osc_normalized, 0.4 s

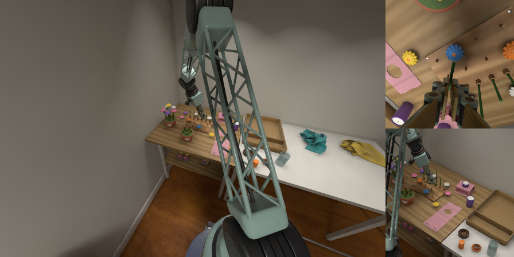R 804 -325 124, -7 -38 -92, 100 3 -9, 4. Base. Head -28 40. Camera 55 170 740, 68 -36 -64, -47 -88 0

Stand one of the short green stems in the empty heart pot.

[-0.064, 0.301, 0.168, 0.430, 0.086, 0.062, 1.00, 0.000, 0.000, 0.000, 0.000, 0.000]
